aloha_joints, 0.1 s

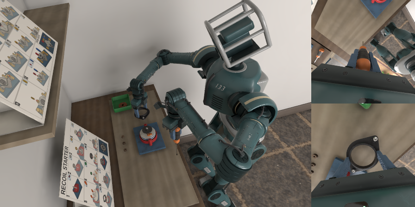R joints 68 55 -75 102 -104 89 -90, 455 -268 69, 0 0 -100, -70 -72 0, 78. L joints 109 46 -85 121 110 -97 18, 356 148 281, 3 -1 -100, -86 -51 -2, 29. Torso joints 403. Base. Camera 523 754 1030, -12 -74 -67, -97 24 -10
[1.908, 0.794, -1.488, 2.108, 1.920, -1.701, 0.307, 0.26, 1.179, 0.953, -1.317, 1.787, -1.807, 1.547, -1.564, 0.71, 0.403, 0.000, 0.000, 0.000]

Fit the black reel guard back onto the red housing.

[1.909, 0.794, -1.488, 2.108, 1.920, -1.702, 0.308, 0.00, 1.132, 0.949, -1.337, 1.758, -1.845, 1.488, -1.576, 0.63, 0.403, 0.000, 0.000, 0.000]
